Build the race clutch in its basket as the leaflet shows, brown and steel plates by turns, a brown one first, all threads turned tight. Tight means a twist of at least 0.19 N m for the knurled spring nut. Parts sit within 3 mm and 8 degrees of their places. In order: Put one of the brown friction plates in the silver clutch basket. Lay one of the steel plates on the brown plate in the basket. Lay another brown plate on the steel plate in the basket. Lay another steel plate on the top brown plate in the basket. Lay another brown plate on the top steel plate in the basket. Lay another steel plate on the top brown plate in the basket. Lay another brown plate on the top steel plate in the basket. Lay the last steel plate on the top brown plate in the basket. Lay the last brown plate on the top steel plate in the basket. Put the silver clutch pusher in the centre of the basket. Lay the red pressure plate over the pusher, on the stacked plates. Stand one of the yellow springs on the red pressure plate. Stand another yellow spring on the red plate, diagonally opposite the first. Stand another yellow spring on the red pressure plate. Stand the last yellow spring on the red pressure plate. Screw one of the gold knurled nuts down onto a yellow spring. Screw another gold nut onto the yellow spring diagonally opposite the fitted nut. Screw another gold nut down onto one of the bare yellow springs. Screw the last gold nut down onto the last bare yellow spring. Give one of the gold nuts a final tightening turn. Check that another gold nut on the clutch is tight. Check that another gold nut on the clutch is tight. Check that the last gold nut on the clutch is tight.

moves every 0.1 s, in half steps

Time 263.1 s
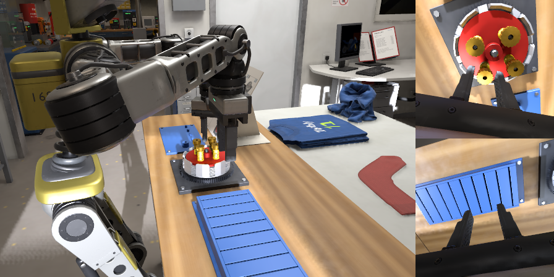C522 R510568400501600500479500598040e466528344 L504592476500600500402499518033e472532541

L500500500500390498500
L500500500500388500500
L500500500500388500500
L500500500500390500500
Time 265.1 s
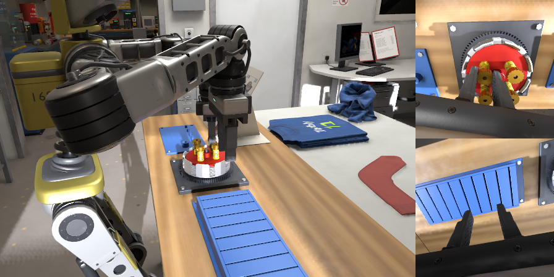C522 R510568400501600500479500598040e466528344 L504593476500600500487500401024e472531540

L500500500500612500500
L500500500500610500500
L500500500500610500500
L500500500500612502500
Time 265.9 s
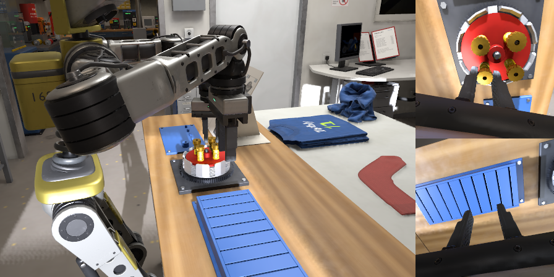C522 R510568400501600500479500598040e466528344 L504593476500600500403500523024e472531541

L500500500500612502500
L500500500500612500500
L500500500500612500500
L500500500500610500500
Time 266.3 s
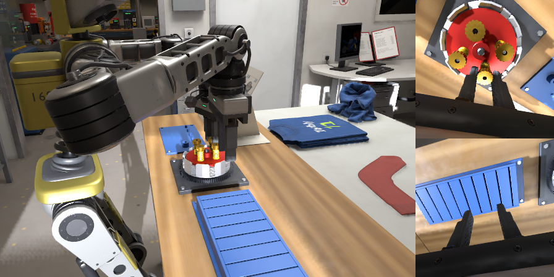C522 R510568400501600500479500598040e466528344 L504593476500600500452500588024e472532541

L500500500500610502500
L500500500500612502500
L500500500500612500500
L500500500500612500500
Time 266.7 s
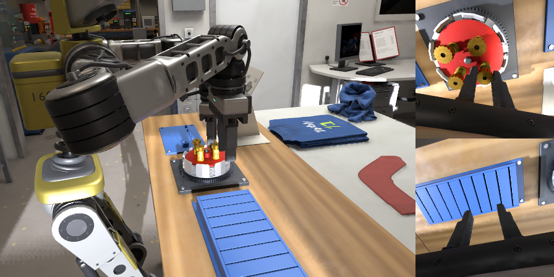C522 R510568400501600500479500598040e466528344 L504593476500600500533500595024e472532541

L500500500500604500500
L500500500500564500500
L500500500500524500500
hold
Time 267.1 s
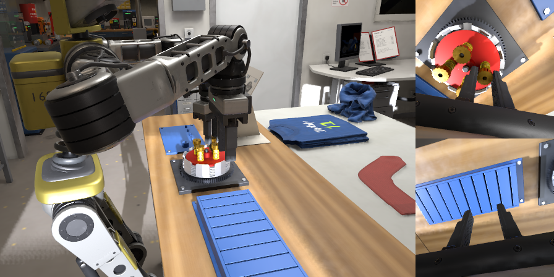C522 R510568400501600500479500598040e466528344 L504593476500600500567500574024e472532541

hold
L500500500500452500510
L500500500500406500500
L500500500500390500500
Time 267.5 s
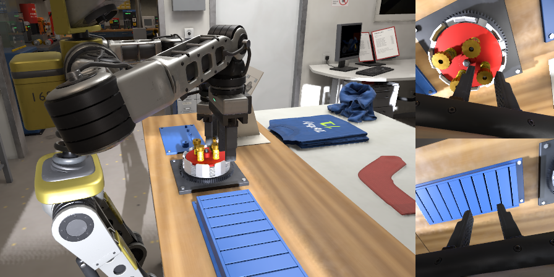C522 R510568400501600500479500598040e466528344 L504593476500600500528500596034e472532541

L500500500500390500500
L500500500500388500500
L500500500500388500500
L500500500500390500500
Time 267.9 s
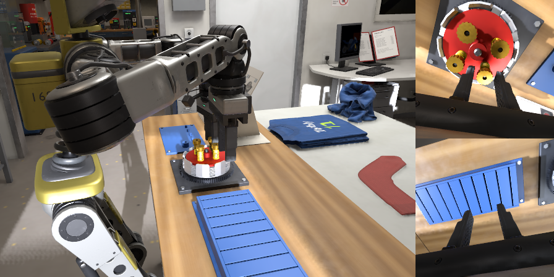C522 R510568400501600500479500598040e466528344 L504593476500600500448500585034e472532541

L500500500500390500500
L500500500500388500500
L500500500500388500500
L500500500502388500500
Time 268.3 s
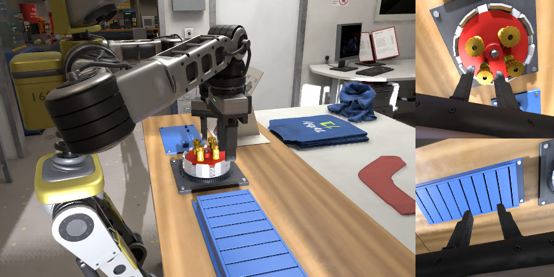C522 R510568400501600500479500598040e466528344 L504593476499600500402499518034e472532541

L500500500502390500500
L500500500500390498500
L500500500500388498500
L500500500500388500500
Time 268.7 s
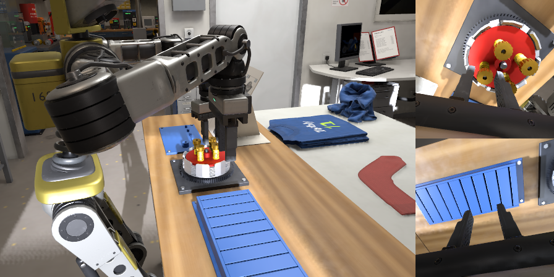C522 R510568400501600500479500598040e466528344 L504593476500600500421500439034e472532541

L500500500500390500500
L500500500500390500500
L500500500500388500500
L500500500500388500500
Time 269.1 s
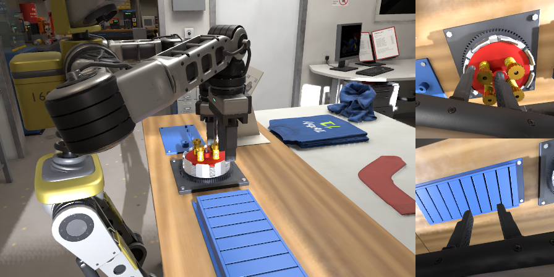C522 R510568400501600500479500598040e466528344 L504593476500600500492500400034e472532541

L500500500502388500500
L500500500502390500500e500492498
L500500500500390500500
L500500500500388500500
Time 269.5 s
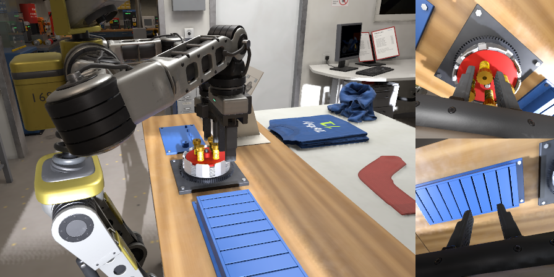C522 R510568400501600500479500598040e466528344 L504593476500600500568500427034e472531541

L500500502500404500466
L500500500500482500500
L500500500500564500500
L500500500500604500500
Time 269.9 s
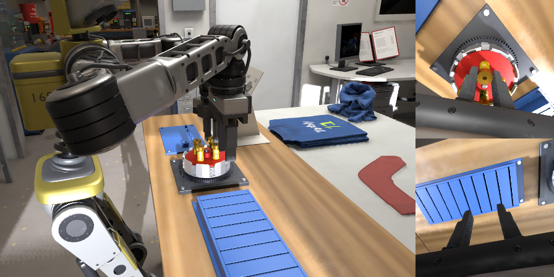C522 R510568400501600501479500598040e466528344 L504593476500600500565500424024e472531541

L500500500500612500500
L500500500500612500500
L500500500500610500500
L500500500500610500500
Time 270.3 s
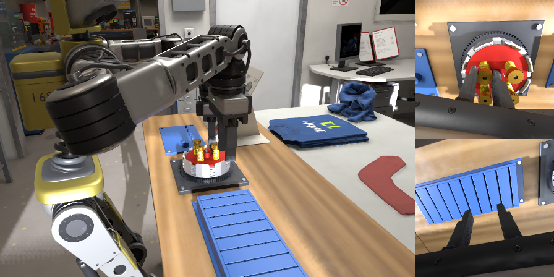C522 R510568400501600500479500598040e466528344 L504593476500600500487500401024e472531541

L500500500500612500500
L500500500500612500500
L500500500500612500500
L500500500500612500500
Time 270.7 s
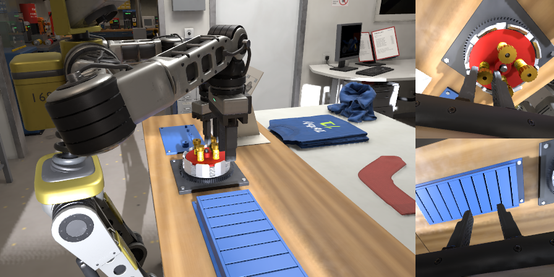C522 R510568400501600500479500598040e466528344 L504593476500600500418500443024e472531541

L500500500500610502500
L500500500500610502500
L500500500500612500500
L500500500498612500500
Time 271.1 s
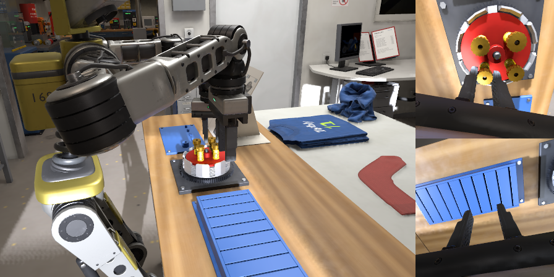C522 R510568400501600500479500598040e466528344 L504593476500600501403500523024e472532540

L500500500498612502500
L500500502500610502500
L500500502500610500500
L500500500500612500500
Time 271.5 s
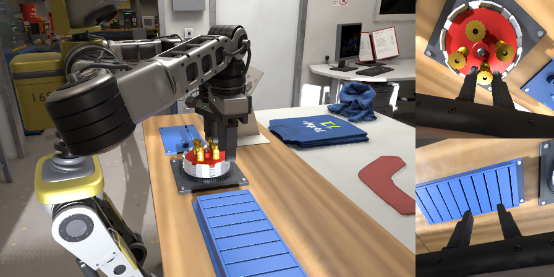C522 R510568400501600501479500598040e466528344 L504593476500600500452500587024e472532541

L500500500500612500500
L500500500500612500500
L500500500500612500500
L500500500500610500500
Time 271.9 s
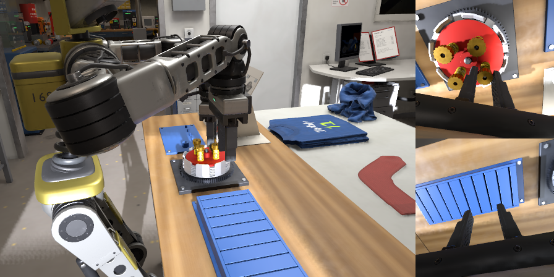C522 R510568400501600500479500598040e466528344 L504593476500600500533500594024e472532541

L500500500500602500500
L500500500500566500500
hold
hold
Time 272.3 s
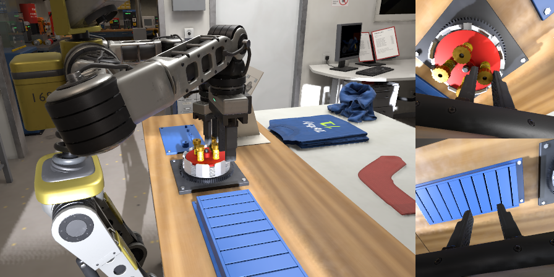C522 R510568400501600500479500598040e466528344 L504593476500600500566500575024e472532541

hold
L500500500500454500510
L500500500500408500500
L500500500500390500500
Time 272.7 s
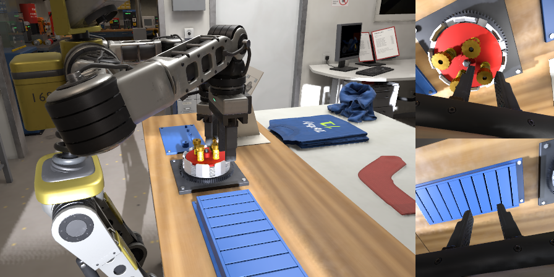C522 R510568400501600500479500598040e466528344 L504593476500600500528500596034e472532541

L500500500500388500500
L500500500500388500500
L500500500500390500500
L500500500500390500500
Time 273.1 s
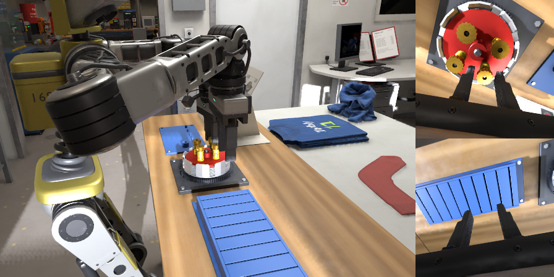C522 R510568400501600500479500598040e466528344 L504593476500600500448500585034e472532541

L500500500500388500500
L500500500500388500500
L500500500500390500500
L500500500500390500500
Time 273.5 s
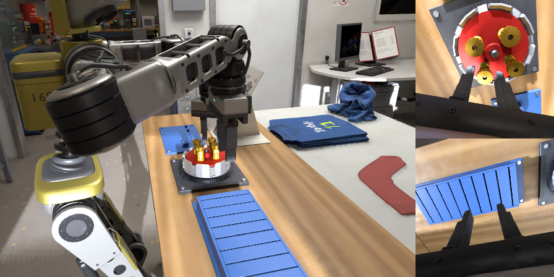C522 R510568400501600500479500598040e466528344 L504593476500600500402500519034e472532541

L500500500500388500500
L500500500500388500500
L500500500502388500500
L500500500502390500500
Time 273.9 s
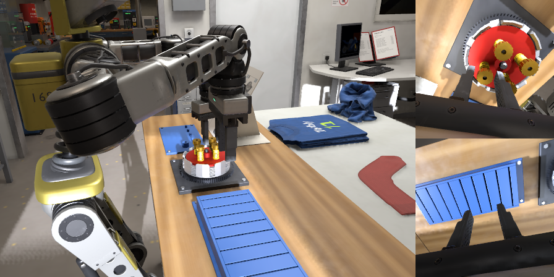C522 R510568400501600500479500598040e466528344 L504593476499600501421500439034e472532541

L500500500500390498500
L500500500500388498500
L500500500500388500500
L500500500500390500500e500494500
